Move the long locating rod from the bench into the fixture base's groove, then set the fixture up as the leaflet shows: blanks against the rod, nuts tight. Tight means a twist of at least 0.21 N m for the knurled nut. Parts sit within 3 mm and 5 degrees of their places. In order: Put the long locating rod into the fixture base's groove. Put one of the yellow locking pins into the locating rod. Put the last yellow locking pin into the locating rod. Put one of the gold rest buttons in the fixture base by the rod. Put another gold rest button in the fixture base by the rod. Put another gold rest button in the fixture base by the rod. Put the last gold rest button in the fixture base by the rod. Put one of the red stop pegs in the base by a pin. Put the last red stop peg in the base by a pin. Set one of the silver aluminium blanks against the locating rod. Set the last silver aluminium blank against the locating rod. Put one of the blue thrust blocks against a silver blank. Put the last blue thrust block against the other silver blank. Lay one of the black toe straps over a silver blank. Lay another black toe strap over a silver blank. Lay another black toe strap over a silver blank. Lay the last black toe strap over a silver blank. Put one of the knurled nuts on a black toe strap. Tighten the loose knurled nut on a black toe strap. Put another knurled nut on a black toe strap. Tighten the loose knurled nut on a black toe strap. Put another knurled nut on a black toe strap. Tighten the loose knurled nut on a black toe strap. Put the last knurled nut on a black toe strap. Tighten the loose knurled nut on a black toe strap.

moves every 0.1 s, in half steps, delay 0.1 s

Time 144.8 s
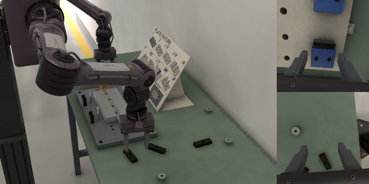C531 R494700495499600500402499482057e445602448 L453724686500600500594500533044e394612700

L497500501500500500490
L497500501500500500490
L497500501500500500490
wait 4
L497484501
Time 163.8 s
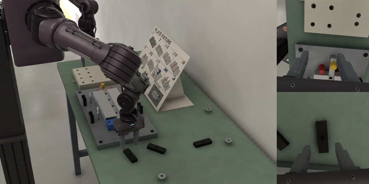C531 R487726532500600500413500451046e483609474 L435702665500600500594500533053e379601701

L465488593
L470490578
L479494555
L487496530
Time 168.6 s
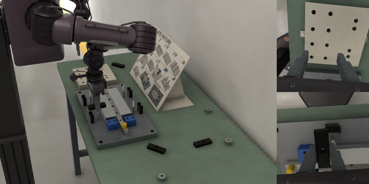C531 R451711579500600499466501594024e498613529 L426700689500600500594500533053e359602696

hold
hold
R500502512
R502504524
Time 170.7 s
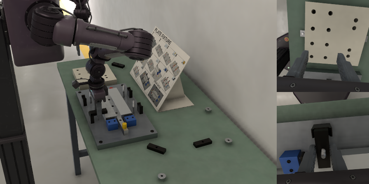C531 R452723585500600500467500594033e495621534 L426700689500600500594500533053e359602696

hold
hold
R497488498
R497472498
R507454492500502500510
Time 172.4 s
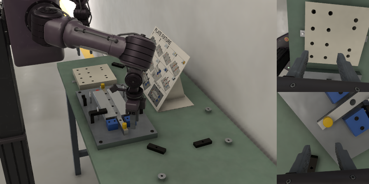C531 R494719555500600500525500597046e494609492 L426700689500600500594500533053e359602696

R584520438499534497500e492494481
R566520451501526498500e492506486
R537524469500516500500e497514498
R514522485e502512508
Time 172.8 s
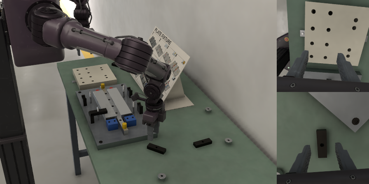C531 R513724542500600500548500588046e491610487 L427700689500600500594500533053e359602696

R503510495e503502507
Re502498504
hold
hold
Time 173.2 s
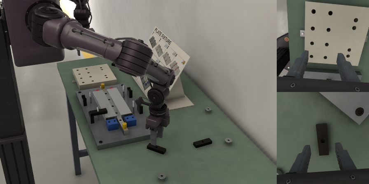C531 R514726541500600500549500587046e491610487 L427700689500600500594500533053e359602696

R498510499500502500500
R498524499
R498536499
R499542497
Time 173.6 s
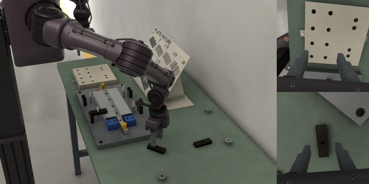C531 R514729541500600500550501586046e492612488 L427700689500600500594500533053e359602696

R499538497501500498500
R497528498
R498514499
hold
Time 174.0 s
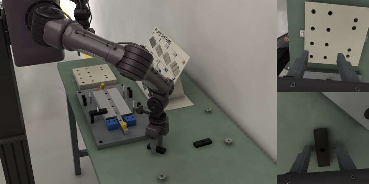C531 R514737541500600500550500587046e492617491 L427700689500600500594500533053e359602696

hold
R498498499500500500460
R498498499500500500460
R498498499500500500460
hold
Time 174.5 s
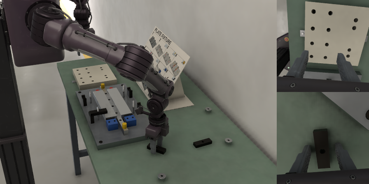C531 R514738541500600500550500587044e492617491 L427700689500600500594500533053e359602696

R499500497500500500462
hold
hold
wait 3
R498486499
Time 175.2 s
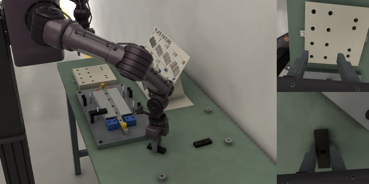C531 R514737541500600499550500587024e492617491 L427700689500600500594500533053e359602696

R495470504500498500500
R488454523500490500500
R478446540500478500500
R470450561500468500500
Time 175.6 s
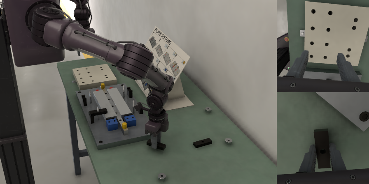C531 R513730544500600500545500589024e493613491 L427700689500600500594500533053e359602696

R463460573500464500500e521484547
R460464579500462500500e522486557
R462464580500462500500e520486561
R460464579502462501500
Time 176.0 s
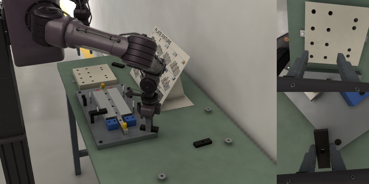C531 R505722561500600499519501598024e497609502 L427700689500600500594500533053e359602696

R460462579502460501500
R461464577500462500500
R461464577500462500500
R462466575500462500500
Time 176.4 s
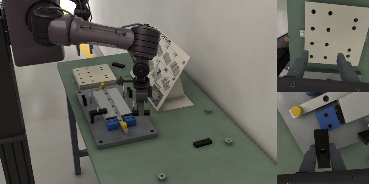C531 R498715576500600500493500600024e499608513 L427700689500600500594500533053e359602696

R466470568500466500500
R477488547502476501500
R487506522502488501500
R494508506e499498518
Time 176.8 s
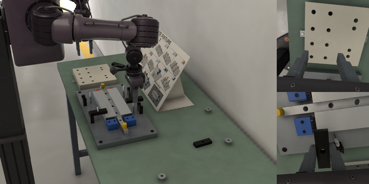C531 R491710592500600500468500595024e499607527 L426700690500600500594500533053e359602696

R498502499501500498500e499496513
hold
hold
hold
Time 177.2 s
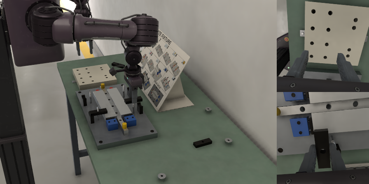C531 R490711592500600500467500595024e499606528 L427700689500600500594500533053e359602696

hold
R500498496
hold
hold
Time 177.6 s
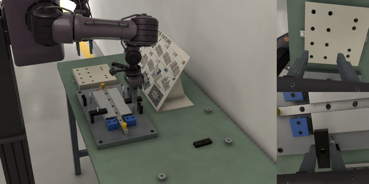C531 R491711592500600500467500595024e499606528 L427700689500600500594500533053e359602696

hold
hold
R499498509500498500500
R501500522
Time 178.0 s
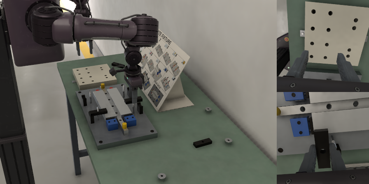C531 R491711593500600500467500594024e499606529 L427700689500600500594500533053e359602696

R500502528
R499502525
R498502515
R498504503
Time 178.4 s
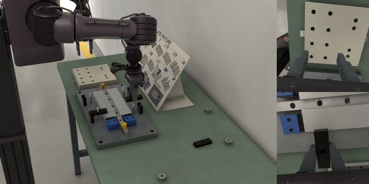C531 R491712599500600500467500594024e498607534 L427700689500600500594500533053e359602696

R499508497
R499512495
R498522496
R499532497
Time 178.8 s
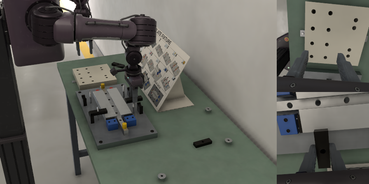C531 R491715598500600500467500594024e498608534 L427700689500600500594500533053e359602696

R499534497
R499530497
R499518497
hold
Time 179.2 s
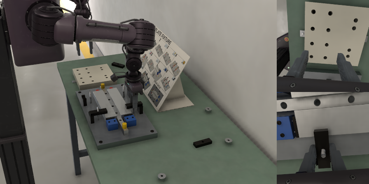C531 R491722599500600500467500594024e497613536 L427700689500600500594500533053e359602696

hold
hold
R499500497500500500512
hold
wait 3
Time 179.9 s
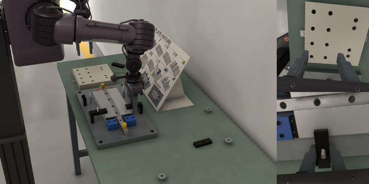C531 R491722598500600500467500594024e497613536 L426700689500600500594500533053e359602696

hold
R498490496 L505502503500510500493
R498474496 L514508515500528500500
R499450490 L526516530500552500500
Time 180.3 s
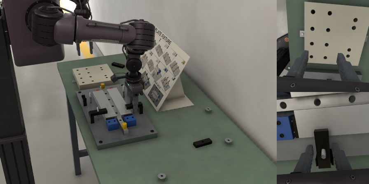C531 R491721598500600500467500594036e497612535 L428700690500600500596500527053e361602697

R499428474 L543524545500576500500
R502432445 L552528554503592499500
R502458415e510464422 L555528556501596498500
R501480393e504474407 L553528555500596500500e578496514
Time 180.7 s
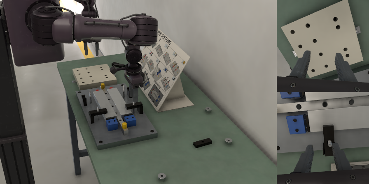C531 R491708591500600500467500594036e500603522 L437706701500600500595500469046e374601700

R502488387e496480402 L553528555501598498500e581498509
R502490387 L555528556501598498500e580506503
R500490391 L552530557501596498500e586506500
R502490392 L553530560501596498500e586510493
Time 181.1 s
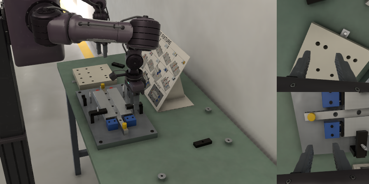C531 R492706566500600500467500594036e497599499 L450714714500600499549500413046e392602701

R502490392 L554530558501598498500e584524488
R501492389 L552530557503598499500e586532481
R503490390 L553528555501596498500e594536472
R501490389e424510401 L543528545501580498500e586540470
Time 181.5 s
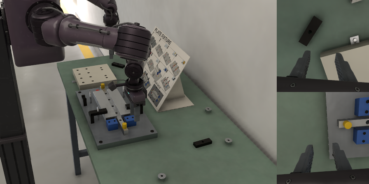C531 R493704546500600500467500594036e489597481 L460720726500600499487499401046e405606699

R501490389e412518405 L525530524503548499500e560542473
R501492389 L508522510503522499500e534532483
R501490389 L499510502
R500490391
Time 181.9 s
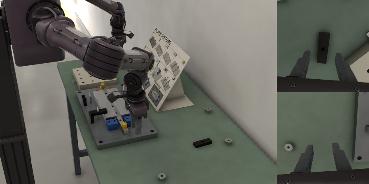C531 R494702519500600500466500594036e463600455 L467726733500600500448500415046e418613694

R502490396
R501492412 L497498501500500500500
R502494438 L500498500
R503498464
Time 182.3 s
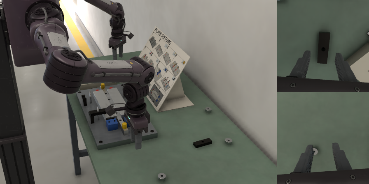C531 R494700500500600501467500594036e448602449 L467726733500600500448500415046e418614694

R499498486
hold
R497498501
hold
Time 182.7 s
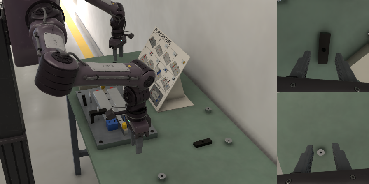C531 R494699495500600500467500594036e445602448 L467727733500600500448500415046e418614694

hold
hold
hold
hold
R497500501 L497510498
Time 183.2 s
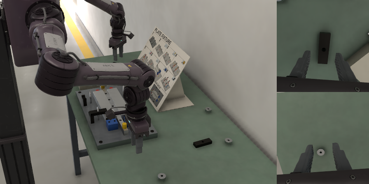C531 R494699495500600500467500594036e445602448 L467726733500600500448500415046e418614694

L495524497500498500500
L495536497
L497542498
L498538496
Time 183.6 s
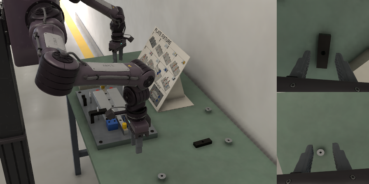C531 R494699495500600500467500594036e445602448 L467734732500600500449500414046e421619691

L497526498
L497512498
hold
hold
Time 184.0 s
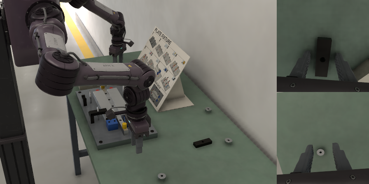C531 R494700495500600500467500594036e445602448 L467738732500600500448500414046e423623689

L497498501500500500460
L498498499500500500460
L497498498500500500460
hold
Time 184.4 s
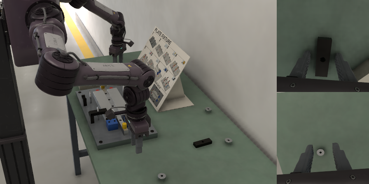C531 R494700495500600500467500594036e445602448 L467738732500600500449500414034e423623689

L497498498500500500466
hold
hold
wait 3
L498484496
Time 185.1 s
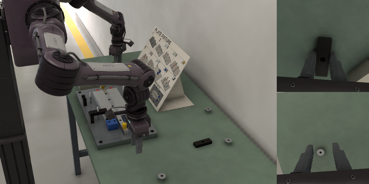C531 R494699495500600500467500594036e445602448 L467738732500600500449500414024e423623689

L495468490500498500500
L486456466500492500500e453460535
L476452435500484500500e429460541
L473458416500480500500e429466532
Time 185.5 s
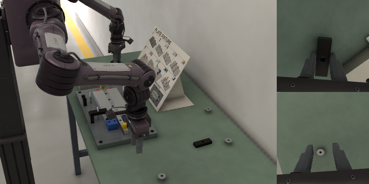C531 R494700495500600500467500594036e445602448 L465732727500600500452500412024e417617693

L472468406498478499500
L471476401498478499500
L471478401500478500500
L471480401500478500500
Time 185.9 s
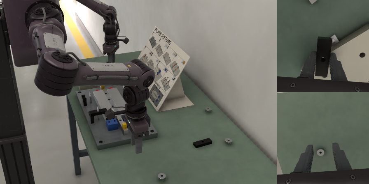C531 R494699495500600500467500594036e445602448 L458724704500600500470500405024e398610700

L470480403498476499500
L467478403497476501500
L468478402499478502500
L468480402500478500500
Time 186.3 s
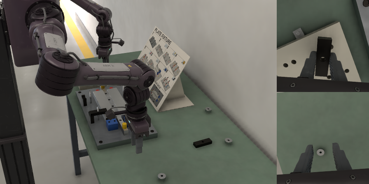C531 R494699495500600500467500594036e445602448 L452720683500600500487500401024e392609701

L470480403500476500500
L470478403500476500500e512500500
L468480402500478500500
L470480403498478499500
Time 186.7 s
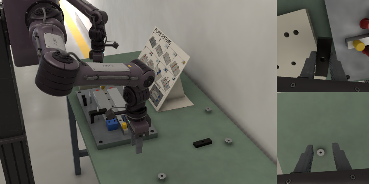C531 R494700495500600500467500594036e445603448 L445716661501600501505501400024e394610701

L470480403497478501500
L470478403499476502500
L469478404500476500500e565514485
L469480407500478500500e575514480
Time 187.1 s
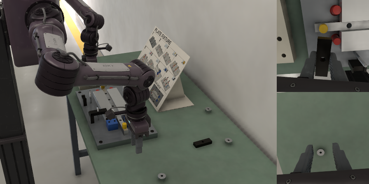C531 R494699495500600500467500594036e445602448 L439711640500600500522500402024e404613698

L472484414500480500500
L479498441500486500500
L488512469500492500500
L495512490
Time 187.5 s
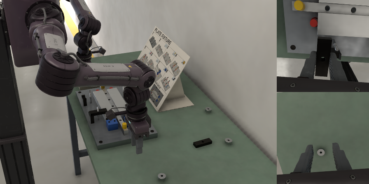C531 R494700495500600500467500594036e445602448 L435711626500600501532500405024e416618693

hold
hold
L497498501
L498498499
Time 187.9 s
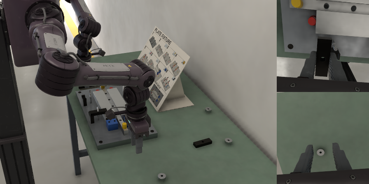C531 R494700495500600500467500594036e445602448 L435712626500600500533500406024e416619693

L506500490
L516502481
L520502479
L517502480
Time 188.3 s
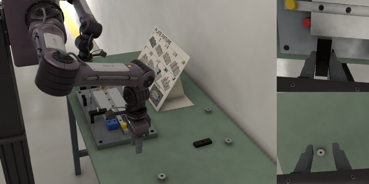C531 R494700495500600500467500594036e445602448 L438712622500600500533500406024e421620690

L509504489
L501506498498498499500
L497508501
L495512501
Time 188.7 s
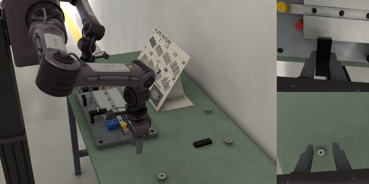C531 R494700495500600500467500594036e445602448 L440714621500600500534500406024e423621689

L497522501
L499532502
L497534501
L497530501
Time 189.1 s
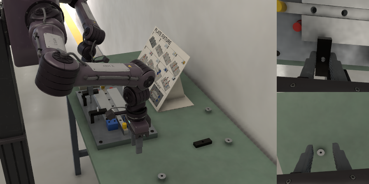C531 R494700495500600500467500594036e445602448 L439719621500600500534500406024e422624689

L497518501500500500500
hold
hold
L497502501500500500512
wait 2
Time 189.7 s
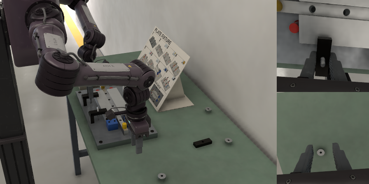C531 R494700495500600500467500594036e445602448 L439723621500600500533500406024e422626688

hold
hold
hold
R499498502500500500510 L498496503
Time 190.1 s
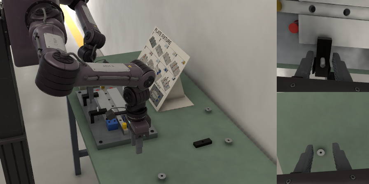C531 R494700495500600500467500594036e445602448 L439723621500600500533500406036e422626688

R508504507 L498480503
R519514516 L497462505
R536530526500498500500 L494438522e489460522
R551542535500496500500 L490422543e468442534
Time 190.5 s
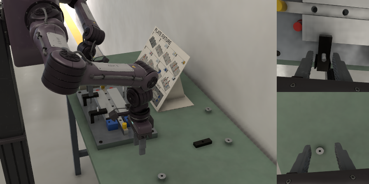C531 R498702497500600500466500594046e449602449 L439717622500600500533500406036e421624689

R561548541 L486432571
R565550543499498497500 L480452593
R564550545499496497500 L474472606
R564550545 L475484608
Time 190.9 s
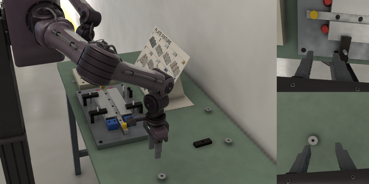C531 R514715507500600500464500593046e473602463 L436704641500600500533500406036e398610700

R563548542501496498500 L477490608
R559546538 L477490608
R545534527500498500500 L477490608
R526520515500498500500 L477490608
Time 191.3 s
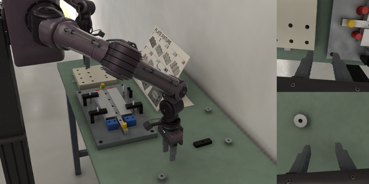C531 R526725515499600500462500592046e485607476 L431701665500600499533499406036e372603700

R509508508 L476490607
L478490599
L484494574
R501498498 L490496548
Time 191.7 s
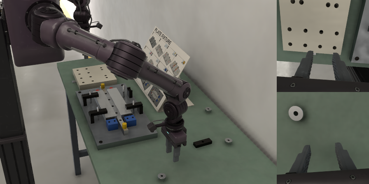C531 R528726517500600500461500592046e486608478 L427700686500600499533499406036e360600696

L496498523
hold
hold
hold
